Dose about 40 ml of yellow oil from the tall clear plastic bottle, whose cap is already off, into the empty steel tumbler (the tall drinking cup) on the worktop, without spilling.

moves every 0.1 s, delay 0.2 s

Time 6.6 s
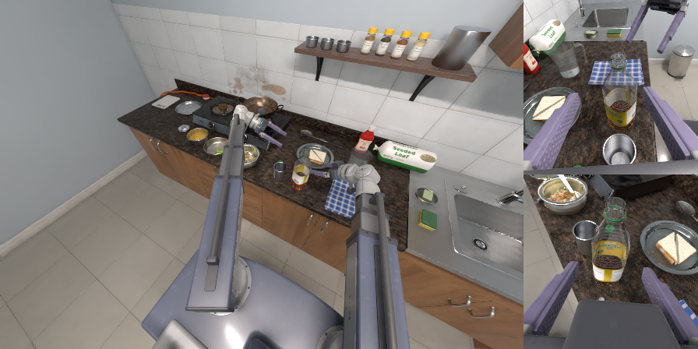C550 R566652387464562570589500546080e580614319 L527640423586542470467500406080e474614417

R500507499e500509499 L500507499e499509499
R500501499
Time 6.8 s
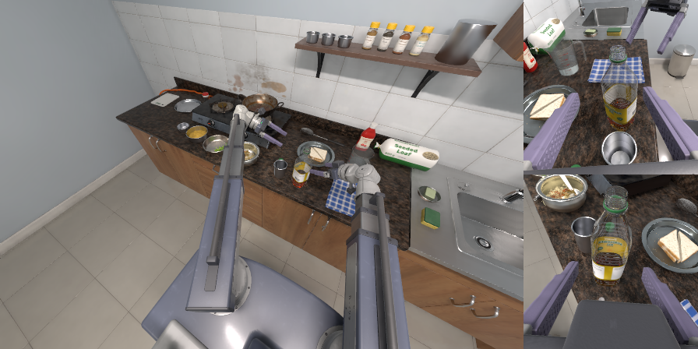C551 R568656387463561570588500547080e583618320 L529643423586541470468500405080e475618416

hold
hold
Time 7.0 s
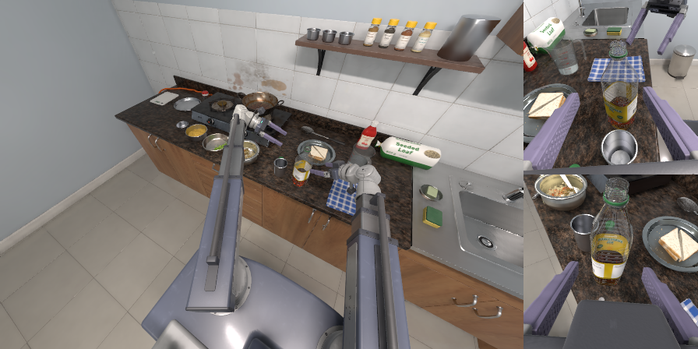C550 R569653391464560571589500546080e584615323 L531641427586540469466500406080e477615421

hold
R496499508
R491499518 L500499500
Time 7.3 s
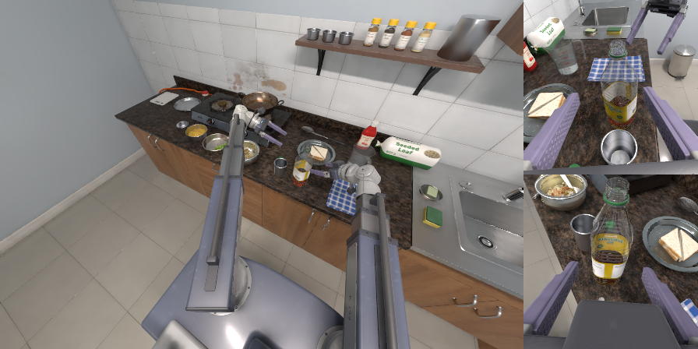C550 R567652389463560571589500546080e581614321 L528639425586540470467500406080e474614419

R485499529
R481499537500501501500 L499499500
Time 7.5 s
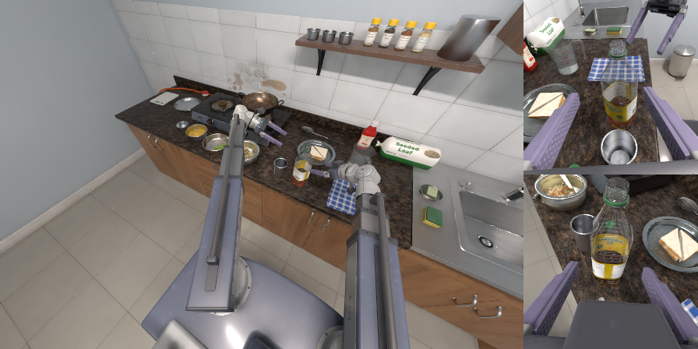C550 R566652390463560571589500546080e581614322 L528639425586540470467500406080e474614419

R479499541
R480499539 L499498500
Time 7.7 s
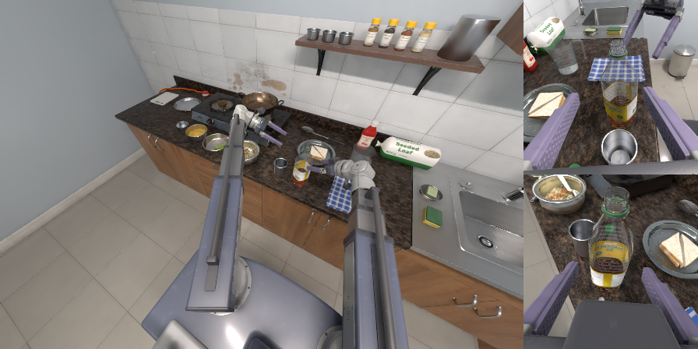C550 R563652396463560571589500546080e579614328 L528639425586540470467500406080e474614419

R484499529
R490499518
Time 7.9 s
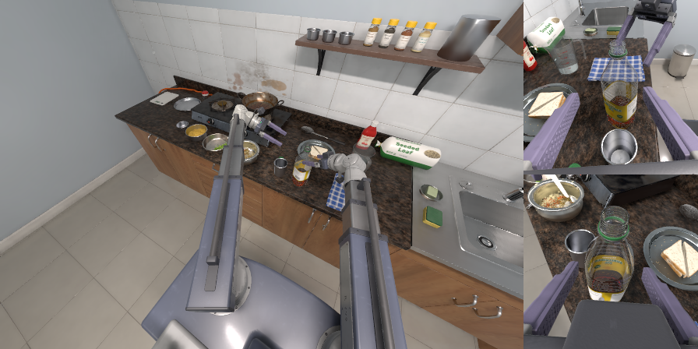C550 R559652405464560571589501545080e576614336 L528639425586540470467500406080e474614419

R496498507
L501499499
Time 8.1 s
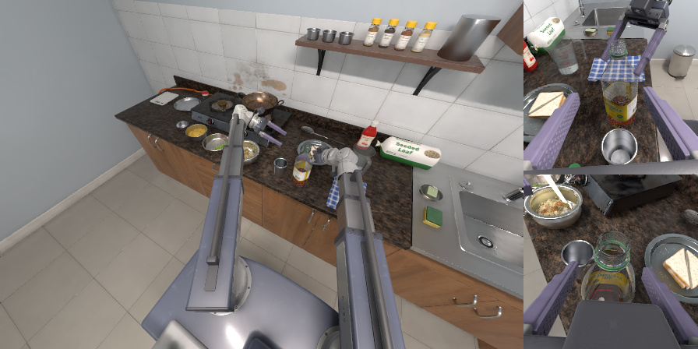C550 R555652412464561571589501545080e573614343 L528639426586540470467500406080e474614419

hold
R501499499
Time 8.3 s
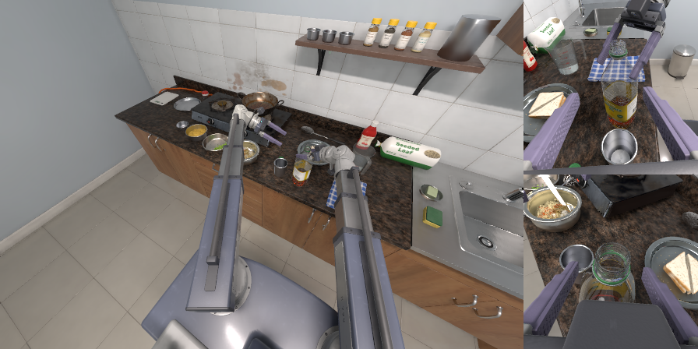C550 R554652414464560571589501545080e572614345 L528639426586540470467500406080e474614419

hold
R501503499e500505500 L500502499e499505499
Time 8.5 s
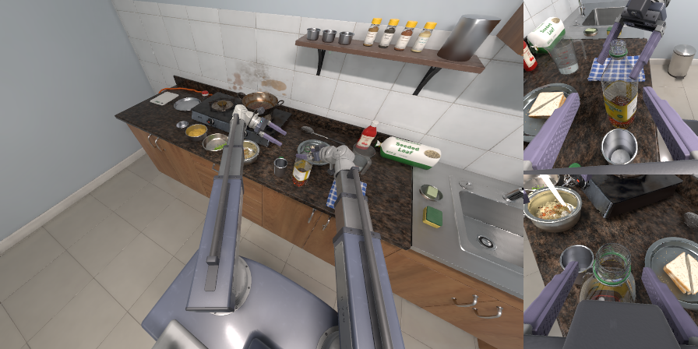C550 R554652414463560571589501545080e572614345 L528639426586540470467500406080e474614419

R500510499e500511500 L500509499e499511499
R500517499e500518500 L500517499e500518499
R500523500e499521501 L501523500e501521499
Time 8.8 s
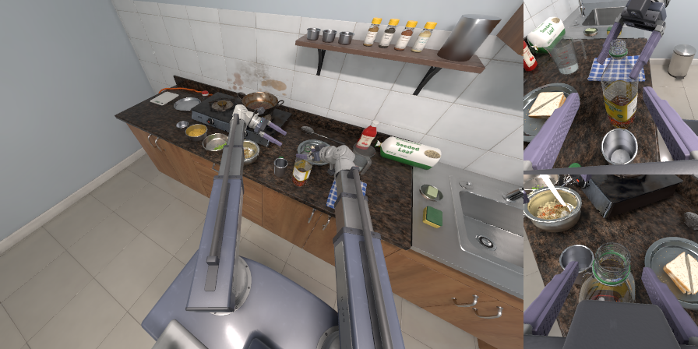C550 R554652414463560571589501545080e572614345 L528639426586540470467500406080e474614419

R500528500e499523503 L501528499e501523499
R500527499e499523502 L500527499e501523499
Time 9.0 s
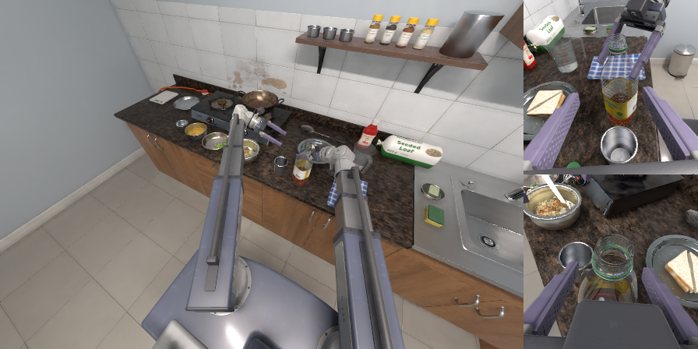C550 R554654415463560571589501546080e572616346 L527641426587540470467500406080e474616419

R501526499e500522501 L500525499e500522499
R501525499e500522501 L500524499e500522499
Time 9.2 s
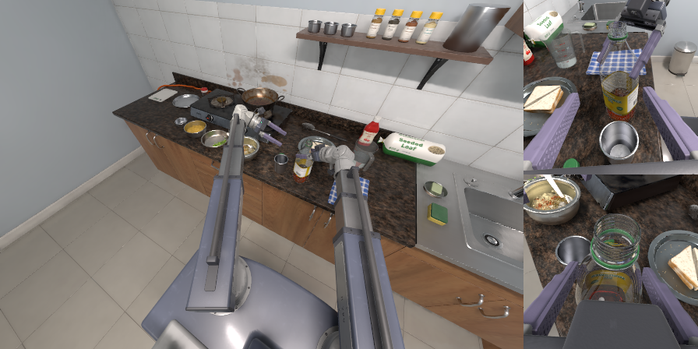C550 R551650413465561571590501544080e568612344 L526638425586541469466500406080e472612419

R501524499e500522500 L501524499e500522499
R501524500e500522500 L501523499e500522499
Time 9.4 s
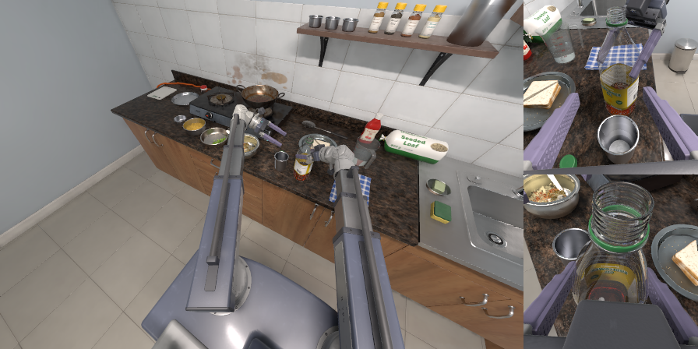C551 R556656412464562570589501545080e573617343 L530643423586542470466500406080e476617417

R501524500e500522501 L500523500e500522500
R501523500e500523500 L500522500e499523500
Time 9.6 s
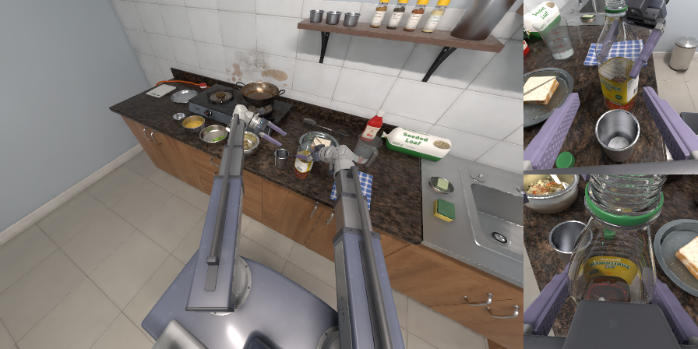C550 R554652416463562570589501546080e573613348 L528640427586542471468500405080e474613420

R501519499e501522498 L500518500e498522500
R501511499e501515498 L501511499e499515499
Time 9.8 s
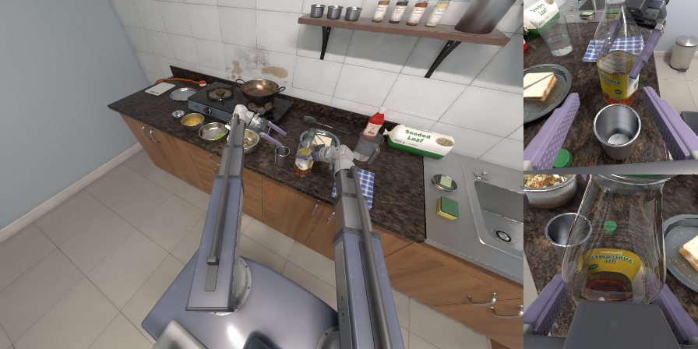C550 R561651413464561570589501545080e579612345 L535638424586541470467500406080e481612418

hold
hold
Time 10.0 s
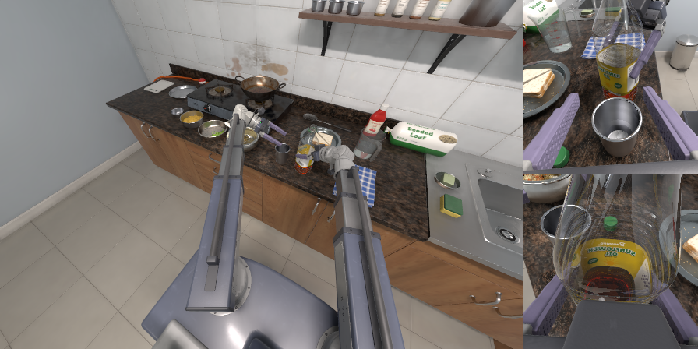C550 R553654412464561571589501545080e571616343 L527641424586540469466500406080e473616418

hold
hold
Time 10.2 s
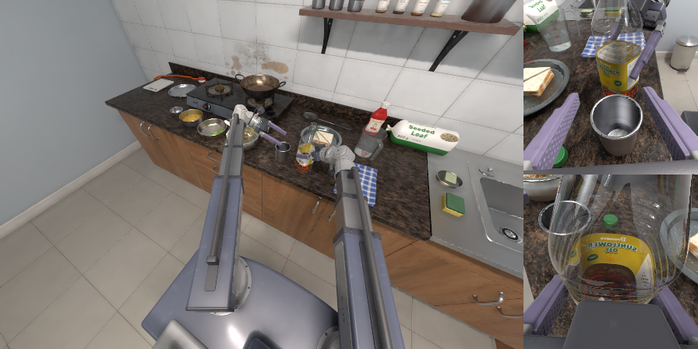C550 R552654415463560571589501545080e570616345 L526642426586540470467500406080e472616420

R500499499500500500496
hold
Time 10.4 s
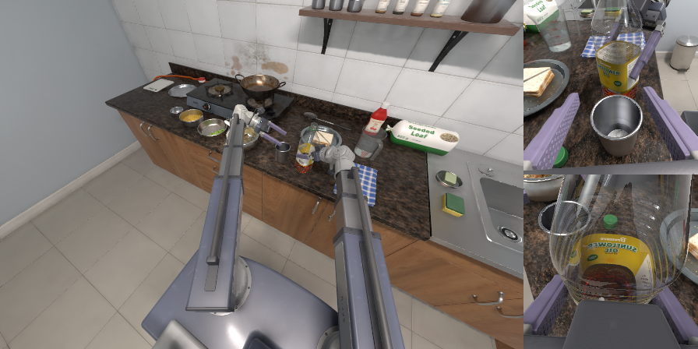C550 R552654415464560571589501545080e570616346 L526642426586540470467500406080e472616420

hold
hold
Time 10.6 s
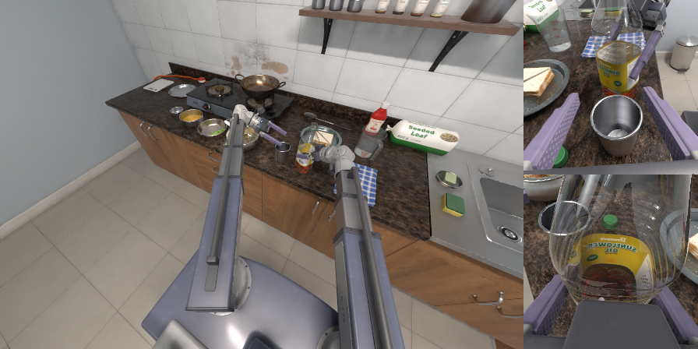C550 R552654415464560571589500545080e570616345 L526642426586540470467500406080e472616420

R501499500500500500496
hold
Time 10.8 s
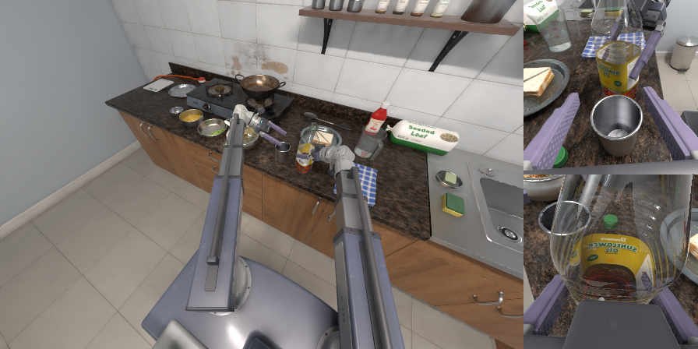C550 R552654415464560571589500545078e570616345 L526642426586540470467500406080e472616420

R501499500500500500496
hold
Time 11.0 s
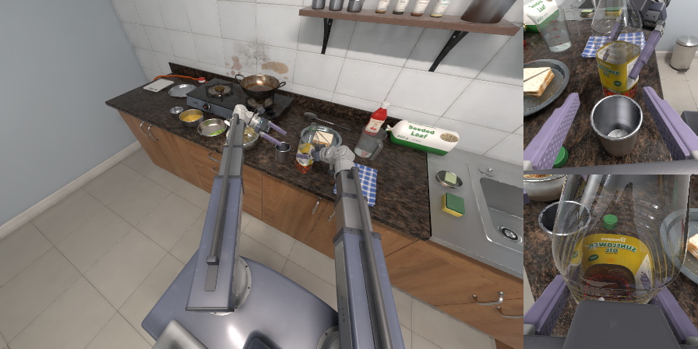C550 R552654415464560571589500545076e570616346 L526642426586540470467500406080e472616420

R500499499501500500506
R500497499502500499500
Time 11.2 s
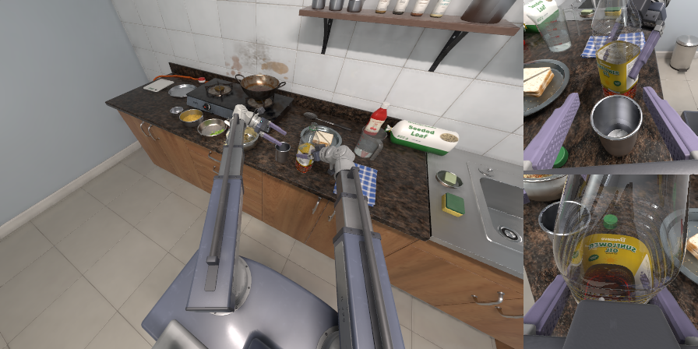C550 R552654415463560571589501545075e570616346 L526642426586540470467500406080e472616420

R499494498505501497506
R497488496510502494500 L500498499
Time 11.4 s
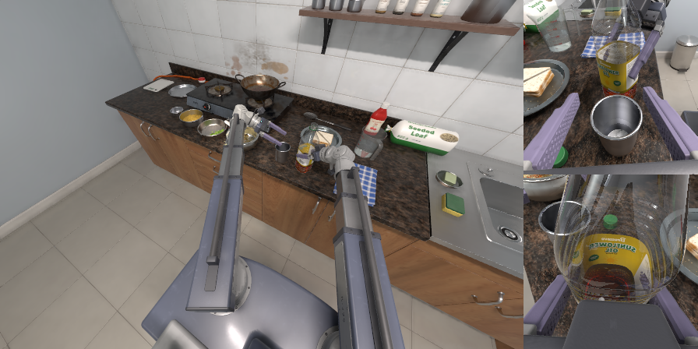C550 R552654415464560571589500545075e570616346 L526642426586540470467500406080e472616420

R495483494513504491506
R495481494514504489500
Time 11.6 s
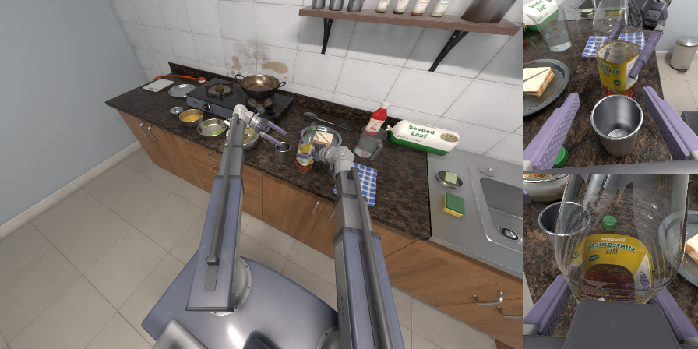C550 R552653414465559573589497545074e569616344 L526642426586540470467500406080e472616420

R495481494514504487500
R497484495512505486500
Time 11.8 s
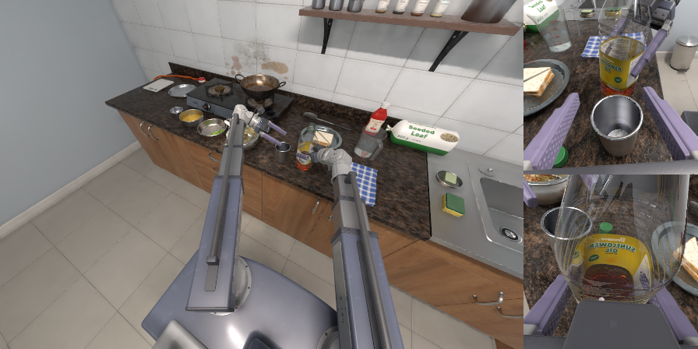C550 R551650414471554579590487542074e565616339 L526642426586540470467500406080e472616420

R499487495509505485500
R502490497507505483500
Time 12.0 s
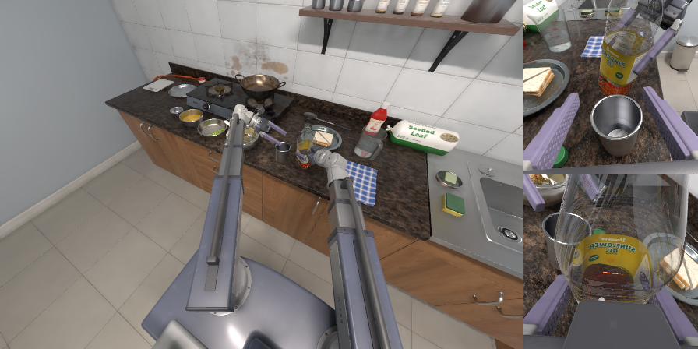C550 R550646413479548585589474537074e560616334 L526642426586540470467500406080e472616420

R504492498505505482500
R505494500503505482500
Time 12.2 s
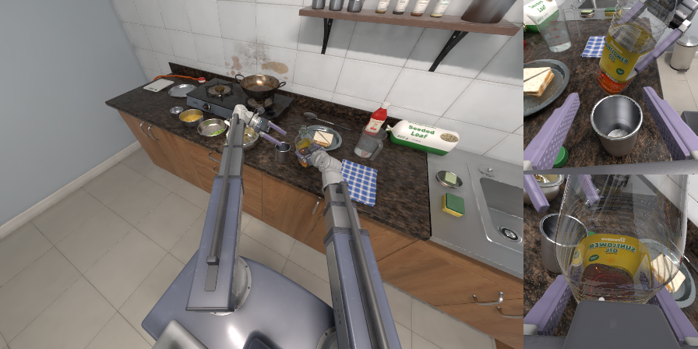C550 R549644412487544589587462531074e555616331 L526642426586540470467500406080e472616420

R507495501502505482500
R509496502500505482500
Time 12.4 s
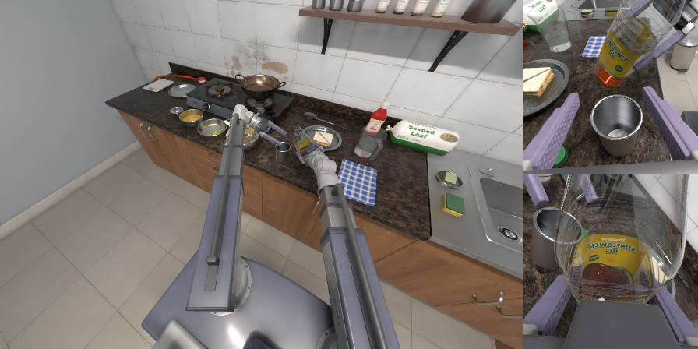C550 R550643412496542591582449527074e551616330 L526642426586540470467500406080e472616420

R510497502499505481500
R513497502498506481500
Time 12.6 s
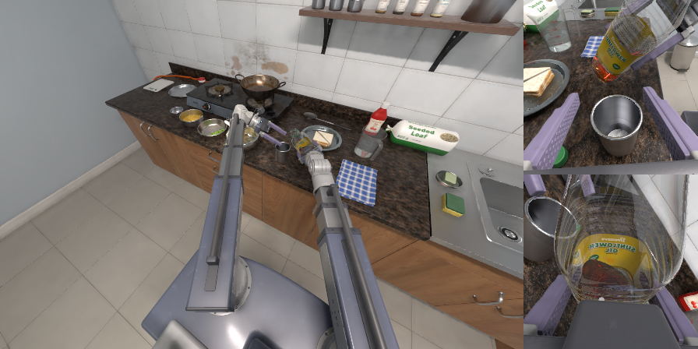C550 R551642412506541591576439523074e548616330 L526642426586540470467500406080e472616420

R514497502497506482500
R516499502495507483500
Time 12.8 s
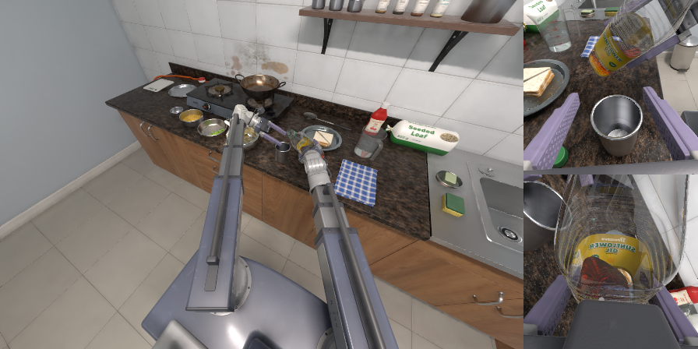C550 R553642413514540590567429521074e545616331 L526642426586540470467500406080e472616420

R517499502494508483500
R517499502493508484500
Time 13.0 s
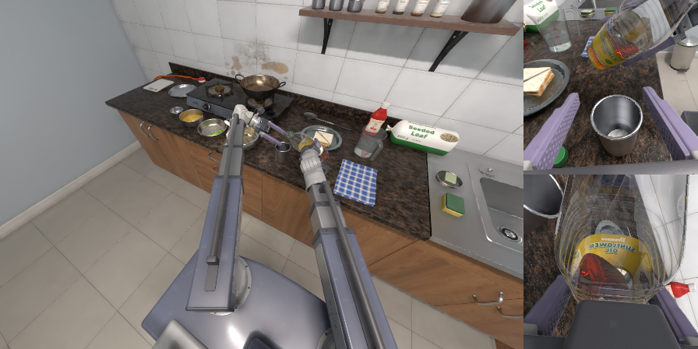C550 R556641413524540589559421520074e542616333 L526642426586540470467500406080e472616420

R518500502492508485500
R518501501491509486500
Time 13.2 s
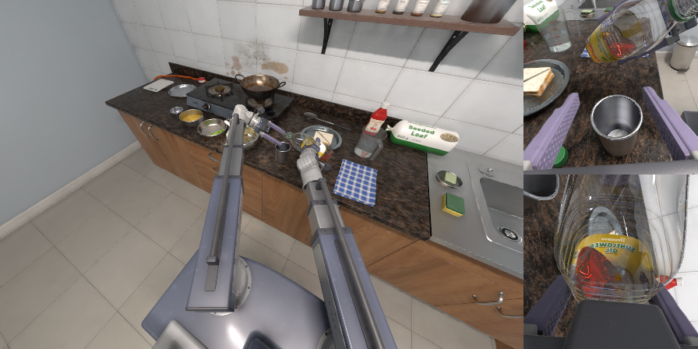C550 R560642414534541585550416520074e540616336 L526642426586540470467500406080e472616420

R517501500490510486500
R515502499489510487500
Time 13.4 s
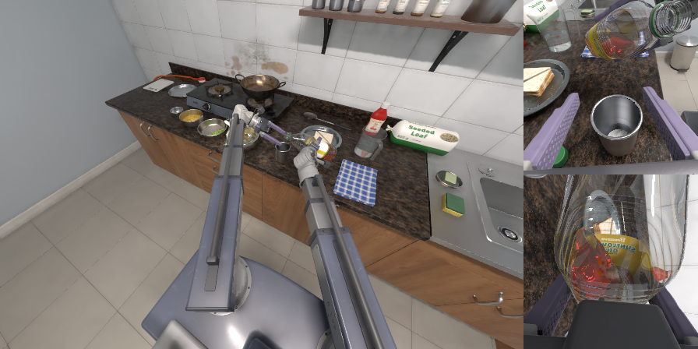C550 R564642414543541580541412523074e538616339 L526642426586540470467500406080e472616420

R513502498488510489500
R511503496487510490500
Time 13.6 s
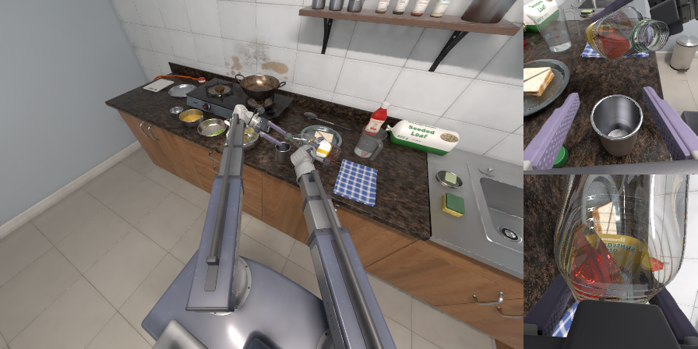C550 R567643415553542573534410527074e536616344 L526642426586540470467500406080e472616420

R507503495487510491500
R503502494488508493500
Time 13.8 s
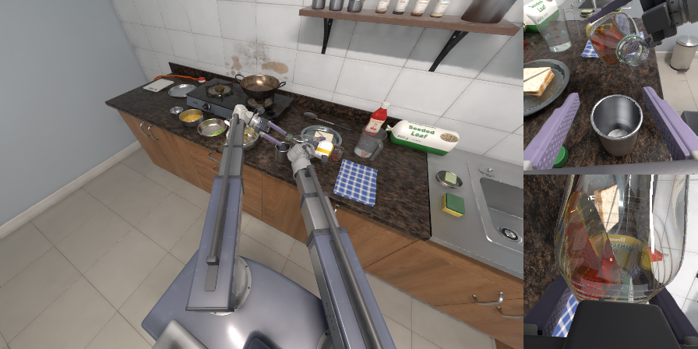C550 R570644414562543565529410532074e534616349 L526642426586540470467500406080e472616420

R501501494490506494500
R501500495493504496500
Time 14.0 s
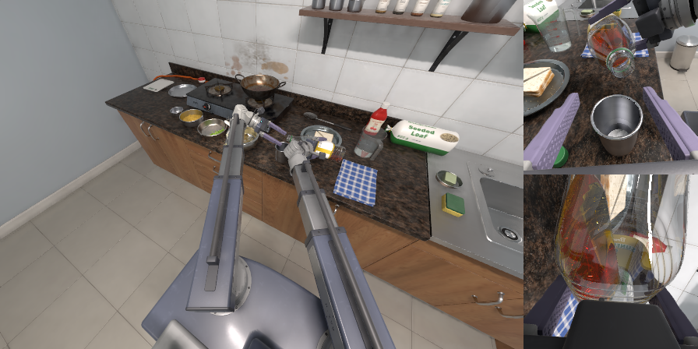C550 R572645414570545556526412539074e531616354 L526642426586540470467500406080e472616420

R500499497496503498500
hold
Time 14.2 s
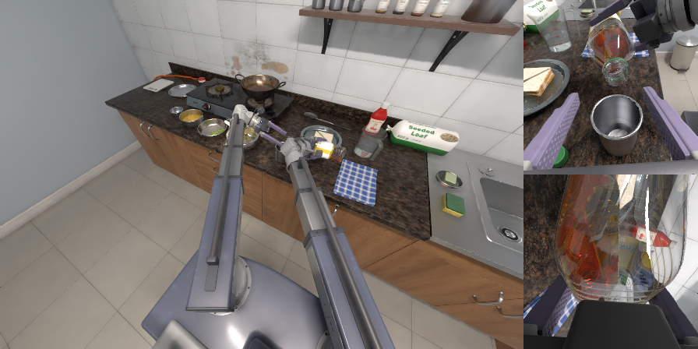C550 R572645412574546549524414545074e529616357 L526642426586540470467500406080e472616420

R499498498
hold
